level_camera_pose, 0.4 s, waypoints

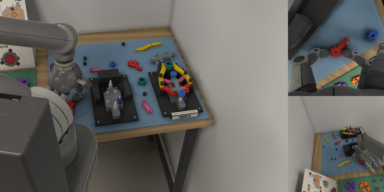R -221 849 783, -2 100 -4, -55 -4 -83, 36, tips 0 -31 158, 30 125 156, 0 28 160, -30 124 157. Base. Camera 1658, 4 71 70, 100 -5 0
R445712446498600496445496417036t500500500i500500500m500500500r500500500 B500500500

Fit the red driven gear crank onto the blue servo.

R445709446498600496445495417021t500502498i500492507m500494497r500494505
